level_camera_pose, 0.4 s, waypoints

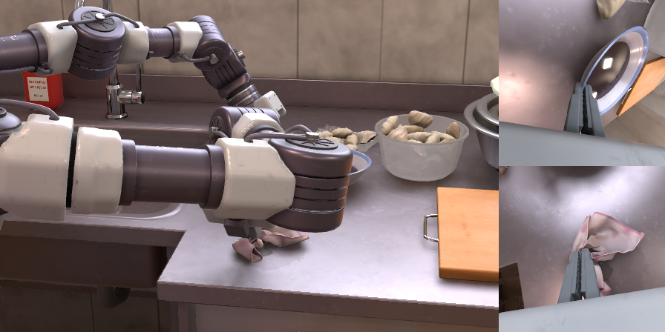R -3 622 1244, 17 80 58, 96 0 -27, 3. L 61 592 1495, 52 82 -24, 75 -57 -34, 2. Camera 627, -1 37 93, 100 2 0
R499655561517580558596500473003 L515648624552582476575443466002

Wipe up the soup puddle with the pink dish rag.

R494656566516580558596500473000 L515648624552582476574442466000
